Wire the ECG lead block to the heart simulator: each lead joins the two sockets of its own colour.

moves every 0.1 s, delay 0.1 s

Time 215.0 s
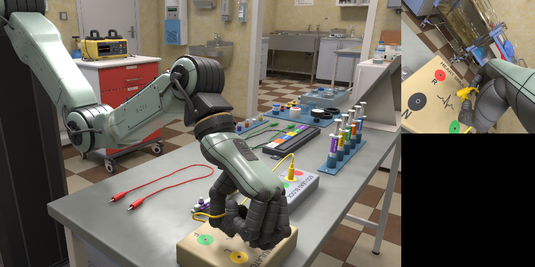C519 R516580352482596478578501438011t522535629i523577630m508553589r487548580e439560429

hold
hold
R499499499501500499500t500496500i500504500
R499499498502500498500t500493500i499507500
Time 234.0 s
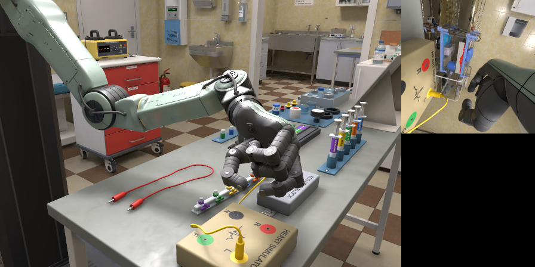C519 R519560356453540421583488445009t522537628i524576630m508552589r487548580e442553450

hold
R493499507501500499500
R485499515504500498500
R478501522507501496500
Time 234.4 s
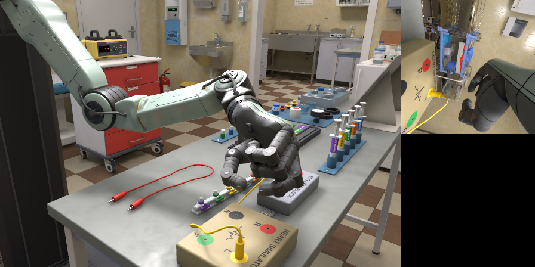C519 R517560358454542422582488445009t522537628i524576630m508552589r487548580e439556451

R473503526510501494500
R469506530514500493500
R467508533516500492500
R465509534516500492500
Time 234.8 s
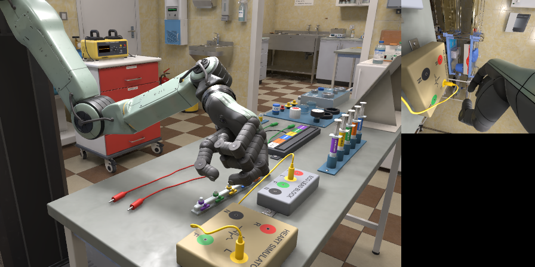C519 R505562370459559430582490443009t522537628i524576630m508552589r487548580e428564456

R465511534516499492500
R466513533516497492500
R465514533516496493500
R465516534515495493500
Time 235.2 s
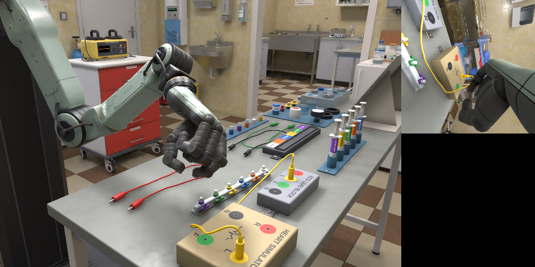C519 R490568385471578445583492445009t522537628i524576630m508552589r487548580e413572461

R466517533514495493500
R468518531513495494500
R471519527511494495500
R476521519508496497500
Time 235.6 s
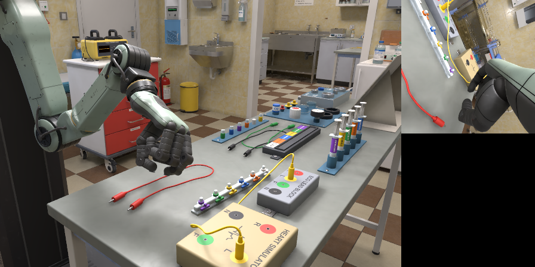C519 R476576400484590459587494451009t522537628i524576630m508552589r487548580e395577468

R481522511505498498500
R488519504
R494513499
R498507498
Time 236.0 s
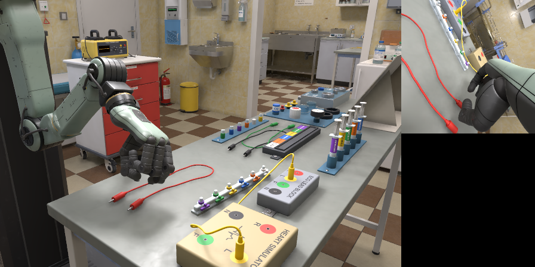C519 R469585404488593464588494454009t522537628i524576630m508552589r487548580e386578473

hold
hold
hold
R498507496500499500500
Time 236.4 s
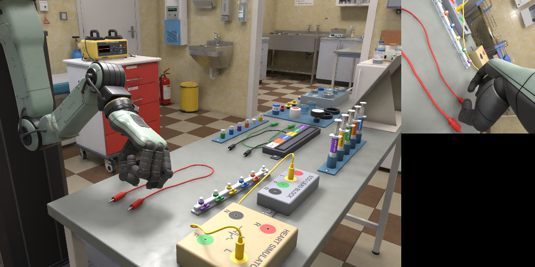C519 R469586404487593464588494454009t522537628i524576630m508552589r487548580e385578473

R496514491
R496517489
R497515491
R497511494
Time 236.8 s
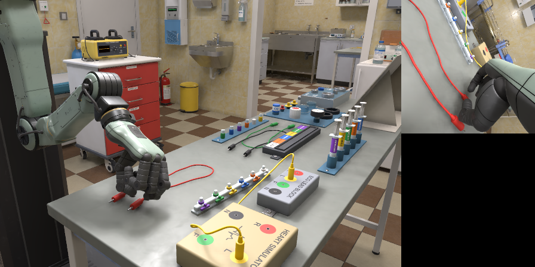C519 R467592400488593465589494454009t522537628i524576630m508552589r487548580e383578474

R498507496
hold
hold
Rt500499501
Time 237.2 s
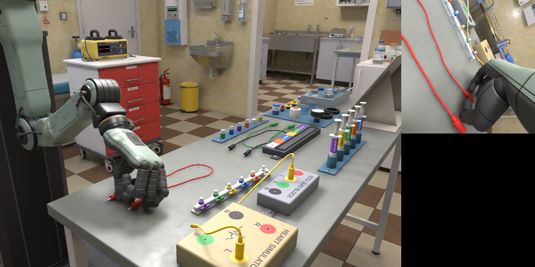C519 R467594399488593464589494454008t522537628i524576630m508552589r487548580e383578475

hold
R500501500t500500501i500499501
Rt500504500i500496500
R500502500i500495500
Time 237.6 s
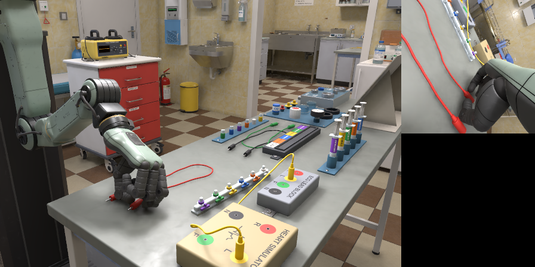C519 R467594399488593464589494454007t522538628i524575631m508552589r487548580e382578475

R500503499500500501500t500503500i500495500
R499504500i500495500
R499505500t500502501
R499506500i500496501
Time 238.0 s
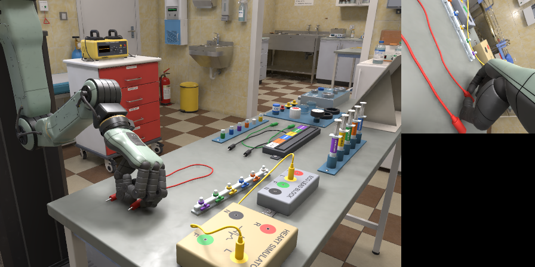C519 R467594399488593464589494454001t522541628i524571630m508552589r487548580e383578475

Rt500498500i500500501
Rt501503498i501496498m500500499r500500498
Rt501508496i501492496m500499496r500500496
Rt502511495i502489495
